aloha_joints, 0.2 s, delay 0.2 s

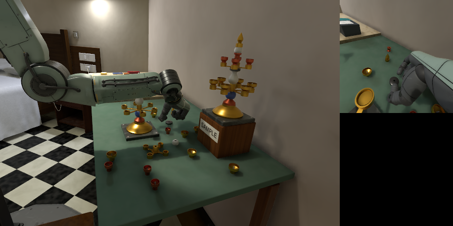R joints -14 14 80 37 -70 -22, 566 286 27, -27 32 -91, 77 64 0, 19, tips 22 29 128, 23 82 130, 8 53 88, -13 49 79. Torso joints 584. Base. Camera 493 -496 366, 9 93 -37, 100 -8 5
[-0.251, 0.250, 1.394, 0.644, -1.219, -0.392, 0.17, 0.022, 0.029, 0.128, 0.023, 0.082, 0.130, 0.008, 0.053, 0.088, -0.013, 0.049, 0.079, 0.584, 0.000, 0.000, 0.000]

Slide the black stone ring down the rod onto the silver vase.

[-0.271, 0.264, 1.314, 0.652, -1.155, -0.418, 0.19, 0.023, 0.027, 0.129, 0.023, 0.084, 0.130, 0.008, 0.053, 0.089, -0.013, 0.049, 0.080, 0.584, 0.000, 0.000, 0.000]
